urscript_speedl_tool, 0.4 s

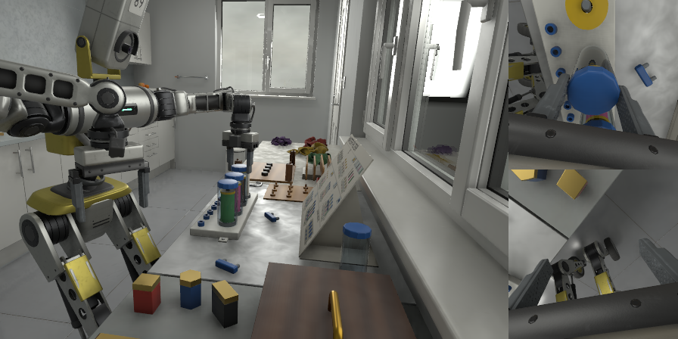R -263 239 628, 0 100 0, -72 0 -69, 110. L -40 271 1109, 0 100 0, 89 0 -45, 58. Base. Camera 420, 1 24 97, 100 -3 0

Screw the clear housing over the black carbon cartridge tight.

speedl(in_tool([0.000, 0.000, 0.000, 0.00, 0.00, 0.00]), a=5) # right
rq_move(0) # right
speedl(in_tool([0.002, 0.001, 0.001, 0.00, -0.01, 2.04]), a=5) # left
rq_move(143) # left
set_base([0.000, 0.000, 0.000])
